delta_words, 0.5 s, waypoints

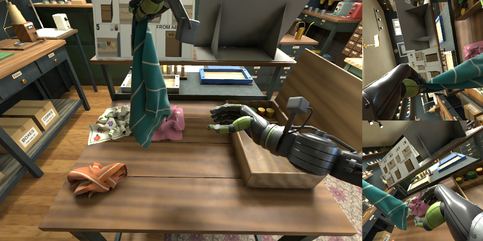R 93 294 352, -92 31 25, 27 -1 96, 46, tips 15 16 124, 21 77 125, 4 77 125, -12 77 122, -27 79 110. L -87 62 412, -65 53 54, -62 4 -79, 0, tips 13 -49 124, 22 -55 127, 1 -50 127, -13 -47 122, -28 -49 109. Base. Head 0 40. Camera 538, 1 65 76, 100 -1 0

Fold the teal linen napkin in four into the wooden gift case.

R right 0 open 1t500500500i500501500m500501500l500500500 L right 1 away 2 tipaway 1 cw 1 tipleft 5t506473486i497523490m503511494r500500500l500500500 B500500500
